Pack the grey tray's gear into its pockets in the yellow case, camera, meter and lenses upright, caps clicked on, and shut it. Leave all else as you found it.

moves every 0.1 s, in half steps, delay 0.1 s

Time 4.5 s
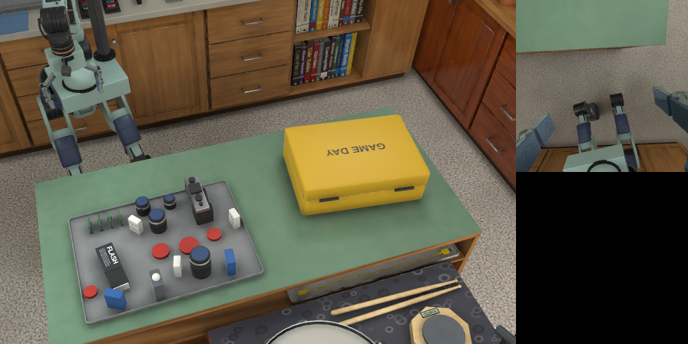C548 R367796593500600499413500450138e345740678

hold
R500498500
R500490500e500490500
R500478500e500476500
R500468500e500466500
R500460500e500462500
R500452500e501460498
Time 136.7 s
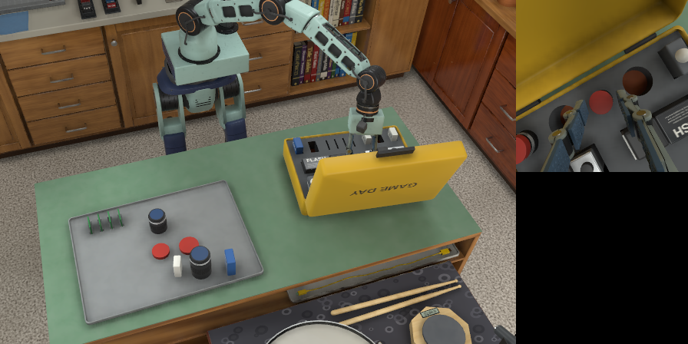C548 R583821549499594467400502507047e519734628

R406482482499504502500
R396496479
R396502482499502502500
R394504481497502500500
R394506481499504502500
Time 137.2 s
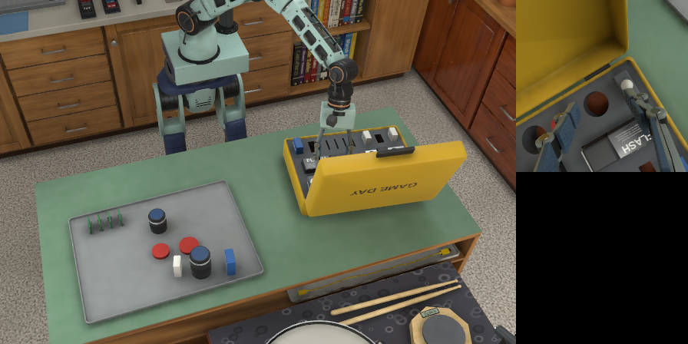C548 R555815545498594465400501510070e503714631

R396506479499504502500
R401508476499502502500
R399510472499502502500
R398512469499504502500
R401512466497504500500
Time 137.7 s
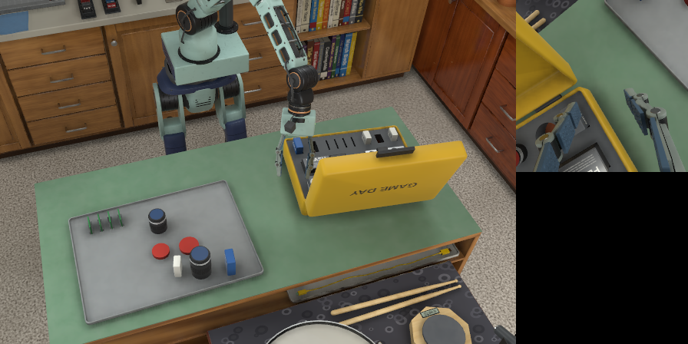C548 R527817538497593463401501512070e491708629

R402516461
R404518458499502502500
R408520456499504502500
R410522453497504500500
R411522449
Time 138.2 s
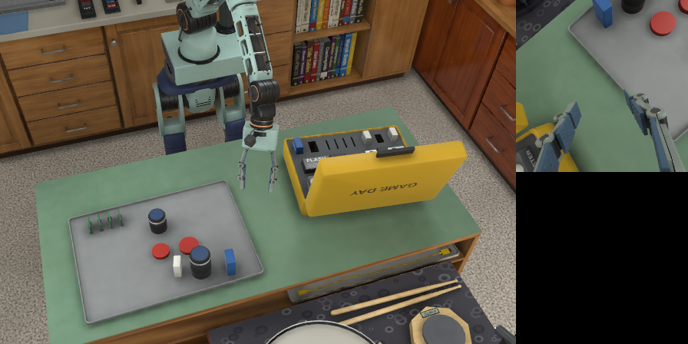C548 R500822527495592462401501515070e481709621

R412524447497502500500
R415526444496502502500
R418528443497502500500
R417526441497504500500
R416526442
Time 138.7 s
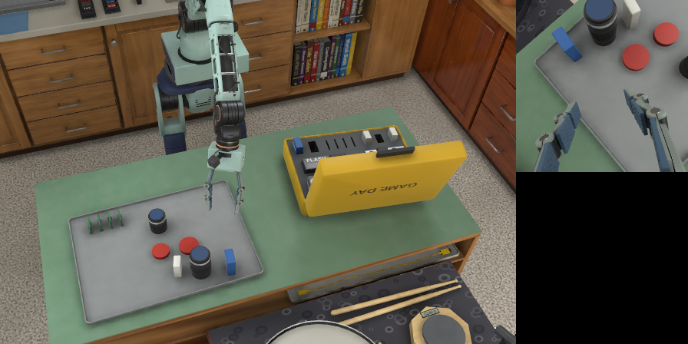C548 R476829511494591460401501517070e470716609

R419528445497502500500
R422530447496502499500
R441534458
R467536478
R490528493497500500500
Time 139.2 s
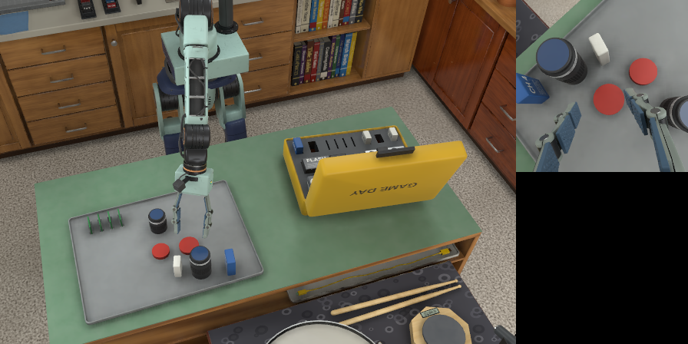C548 R457838498493591459402501519070e459727600

R498512499
hold
hold
hold
R500514500
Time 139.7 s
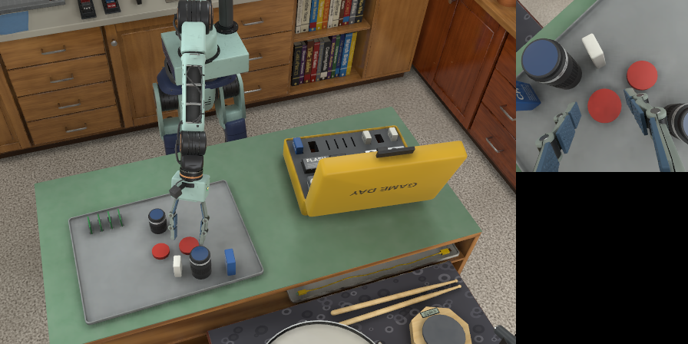C548 R456840498493590458402501519070e460728599

R500528500
R500536500
R500530500
R500518500
hold
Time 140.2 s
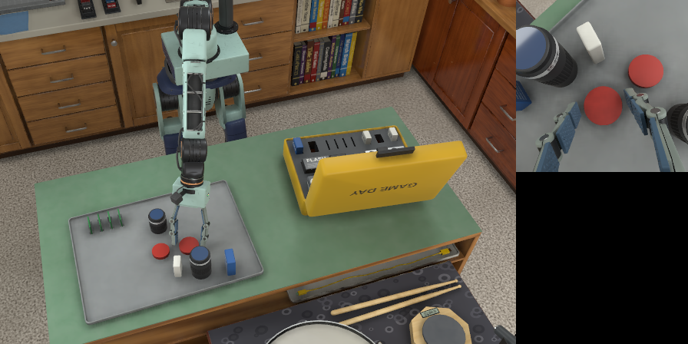C548 R456848498493590458402501519070e460731597

hold
R500500500500500503478
R500500500
R500500500500500500500
hold
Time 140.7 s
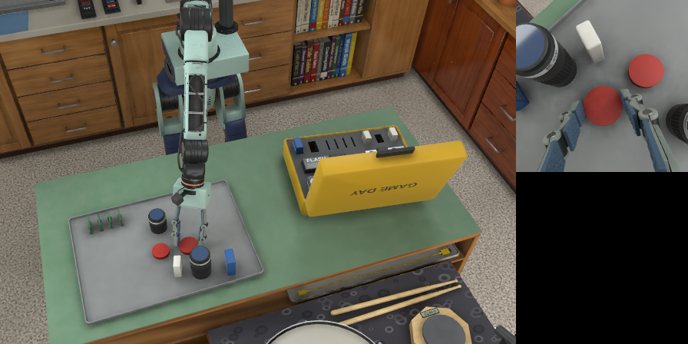C548 R456848498492590458402500519056e461732597

hold
hold
hold
hold
R500484500
R500464500
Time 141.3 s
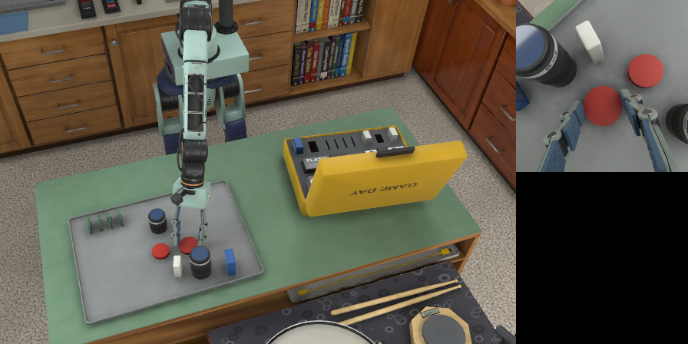C548 R456848498492590458402500519056e461732597

R502436501
R501418498
R503404492500498500500e484460525
R509406482501494498500
R520424457501486498500
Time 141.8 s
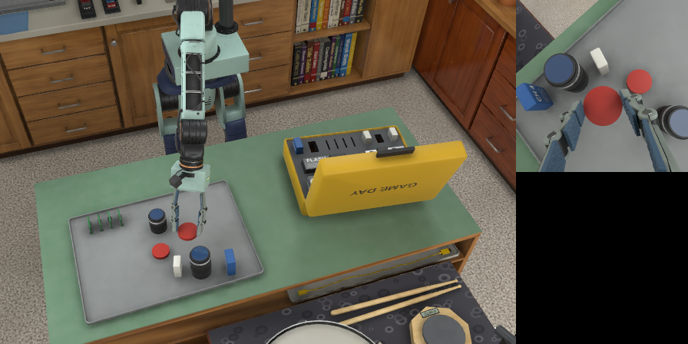C548 R457824496493590457401501517056e458722603

R532446434500476500500
R539476422500472500500
R537498423497472500500
R525518446497480500500
R512526474497490500500
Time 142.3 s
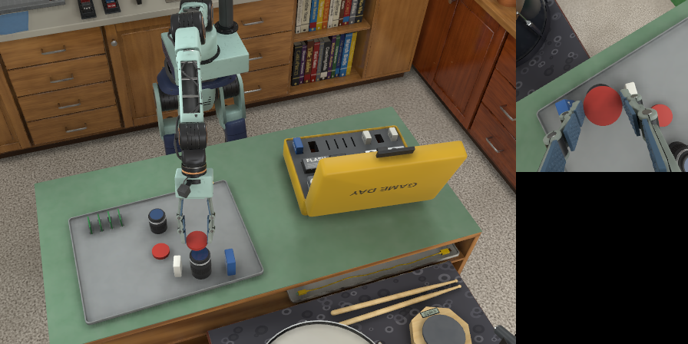C548 R465818478502591458400500495056e455739593

R503518492
R501504498498500499500
hold
hold
R500512500
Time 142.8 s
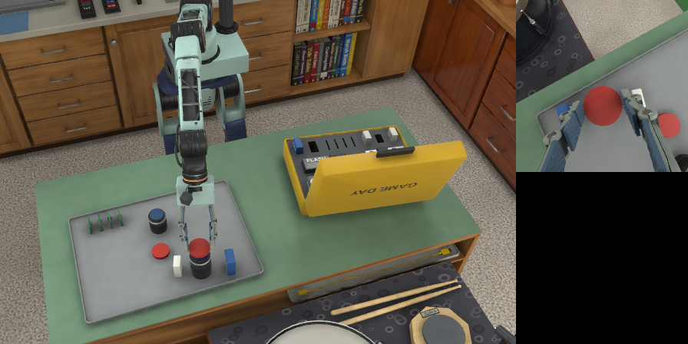C548 R466821477503590457400500493056e455740593

R500522500
R500526500
R500522500
R500520500
R500520500
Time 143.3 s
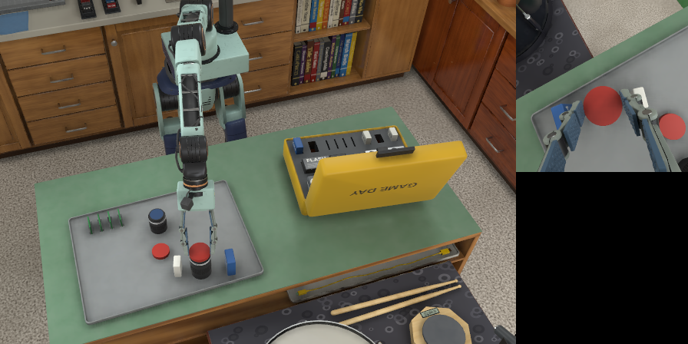C548 R466826477503590457400500493056e455742592

R500522500
R500526500
R500520500
R500508500
R500498500
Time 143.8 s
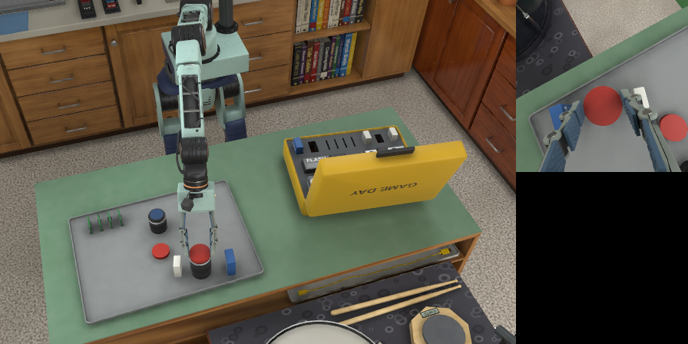C548 R466827477503590456400500493056e456743592

R500490500
R500488500
hold
hold
hold
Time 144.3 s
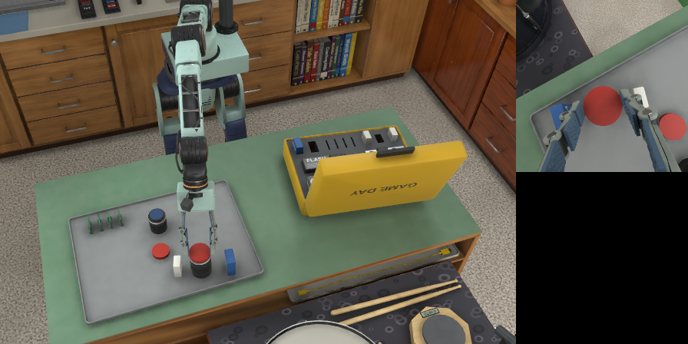C548 R466826477503590457400500493056e455742592

R500498500
R500502500500500500517
hold
hold
hold
R499504502
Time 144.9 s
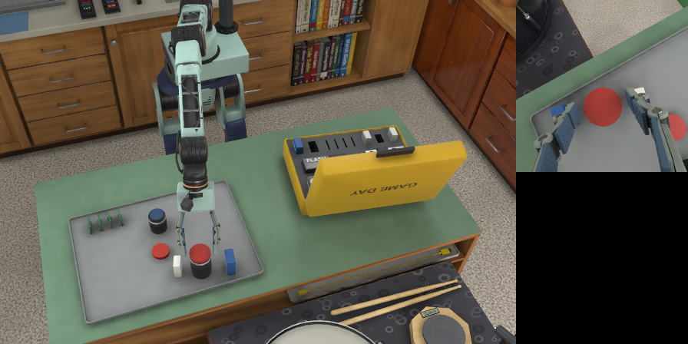C548 R466826477503590457400500493073e455743592

R499514504
R501524506
R500530507
R499526504
R499516504
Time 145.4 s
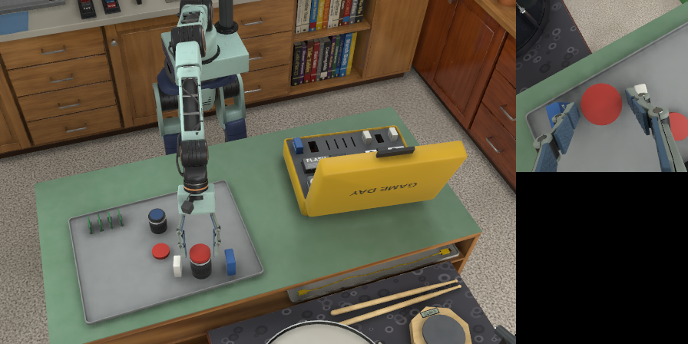C548 R466831478503590457400500493073e455743592

hold
hold
R500498500500500500475
R500500500
hold
